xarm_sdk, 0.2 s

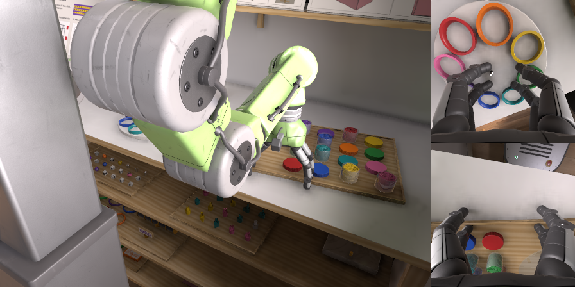R 361 -198 819, 1 0 -100, -17 99 0, 119, tips 18 -68 147, 18 67 147, -18 68 146, -18 -68 146. L 415 227 828, 0 0 -100, -57 -82 0, 40, tips 19 29 147, 18 -28 147, -18 -28 146, -18 22 146. Base. Camera -256 -385 1277, 74 43 -52, 51 -86 1
right.set_servo_cartesian([361.4, -197.9, 818.7, 180.0, 0.4, -170.3])
right.set_gripper_position(805)
right.move_thumb(18.4, -68.1, 146.8)
right.move_index(18.4, 67.4, 146.6)
right.move_middle(-18.4, 68.2, 146.5)
right.move_ring(-18.4, -68.3, 146.5)
left.set_servo_cartesian([415.4, 226.6, 827.7, -179.9, 0.2, -34.5])
left.set_gripper_position(271)
left.move_thumb(19.0, 28.5, 146.9)
left.move_index(18.4, -27.7, 146.8)
left.move_middle(-18.4, -27.5, 146.1)
left.move_ring(-18.4, 22.5, 145.8)
base.move(0.0, 0.0, 0.0)

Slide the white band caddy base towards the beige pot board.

right.set_servo_cartesian([340.3, -202.2, 817.4, 179.9, -0.1, -170.3])
right.move_thumb(18.4, -68.1, 146.9)
right.move_index(18.4, 67.5, 146.6)
right.move_middle(-18.4, 67.5, 146.6)
right.move_ring(-18.4, -67.5, 146.6)
left.set_servo_cartesian([403.0, 209.2, 825.2, -180.2, 0.2, -34.4])
left.set_gripper_position(288)
left.move_thumb(19.1, 31.1, 147.5)
left.move_index(18.4, -27.4, 146.5)
left.move_middle(-18.4, -27.6, 146.0)
left.move_ring(-18.4, 37.5, 147.8)
base.move(0.0, 0.1, 0.0)
